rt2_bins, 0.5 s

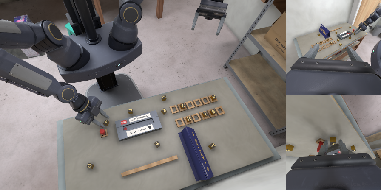R 430 -131 44, 38 33 -86, -65 76 0, 36. L 347 426 267, 61 -70 -37, -76 -64 -4, 95. Base. Camera 726 -86 723, -43 23 -88, 47 88 0

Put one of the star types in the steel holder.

0 128 128 128 128 128 128 255 128 128 127 128 129 128 177 128 128 128
